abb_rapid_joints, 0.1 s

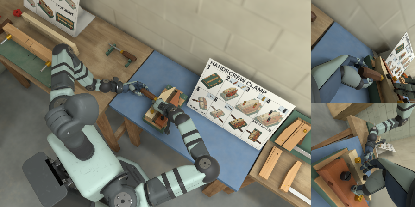R joints 102 22 67 105 25 -7 -118, 447 67 940, 32 16 -93, -32 95 5, 48, tips 12 9 104, 20 69 105, 5 70 105, -8 34 55. L joints 87 66 23 114 -54 1 -5, 442 204 906, 30 -95 1, -88 -28 38, 26, tips 12 -20 104, 20 -59 106, 5 -58 105, -8 -34 49. Torso joints 748. Base. Camera 96 -344 2215, 25 32 -91, 80 -61 0
T_ROB_R: MoveAbsJ [102.0,22.2,67.3,104.6,24.9,-6.9,-118.4], vmax, fine, tool0;
T_ROB_R: g_MoveTo 48.3;
T_ROB_R: Set_thumb [12.4,8.7,104.3];
T_ROB_R: Set_index [20.2,69.5,105.0];
T_ROB_R: Set_middle [5.0,69.8,105.3];
T_ROB_R: Set_ring [-8.4,34.1,55.5];
T_ROB_L: MoveAbsJ [87.4,65.5,22.7,113.5,-54.3,0.9,-5.4], vmax, fine, tool0;
T_ROB_L: g_MoveTo 25.7;
T_ROB_L: Set_thumb [12.1,-19.7,104.5];
T_ROB_L: Set_index [20.3,-58.5,105.6];
T_ROB_L: Set_middle [4.8,-57.5,104.8];
T_ROB_L: Set_ring [-7.9,-34.0,49.3];
Set_torso [748.1];
Set_base [0.0,0.0,0.0];

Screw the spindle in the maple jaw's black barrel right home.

T_ROB_R: MoveAbsJ [101.0,22.3,66.9,104.0,24.3,-7.0,-119.2], vmax, fine, tool0;
T_ROB_R: g_MoveTo 47.9;
T_ROB_R: Set_thumb [16.9,9.0,104.9];
T_ROB_R: Set_index [20.2,69.7,105.0];
T_ROB_R: Set_middle [4.9,69.9,105.3];
T_ROB_R: Set_ring [-8.4,34.1,55.6];
T_ROB_L: MoveAbsJ [106.9,69.9,17.3,117.4,-26.2,-2.2,22.3], vmax, fine, tool0;
T_ROB_L: g_MoveTo 29.2;
T_ROB_L: Set_thumb [12.7,-16.7,104.5];
T_ROB_L: Set_index [20.3,-61.5,105.6];
T_ROB_L: Set_middle [4.8,-61.1,104.8];
T_ROB_L: Set_ring [-7.9,-34.0,49.4];
Set_torso [750.5];
